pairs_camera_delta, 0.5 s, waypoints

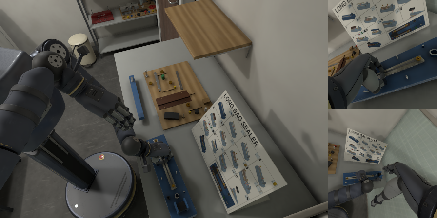R -153 23 614, 8 59 80, 95 20 -24, 96, tips 15 -12 123, 21 106 124, 4 106 125, -13 107 122, -28 104 102. L 3 241 897, 14 69 71, -89 40 -21, 0, tips 17 -37 106, 19 -51 108, 6 -44 67, -10 -41 60, -21 -40 54. Camera 931, -8 -59 -80

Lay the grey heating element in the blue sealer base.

R: position x=+0 y=+0 z=+0 | L: position x=+0 y=-3 z=-4 grip=+1 thumb thumb_x=+0 thumb_y=+4 thumb_z=+0 index index_x=-1 index_y=-4 index_z=+0 middle middle_x=+0 middle_y=+0 middle_z=+0 ring ring_x=+0 ring_y=+0 ring_z=-1 little little_x=+0 little_y=+0 little_z=+0
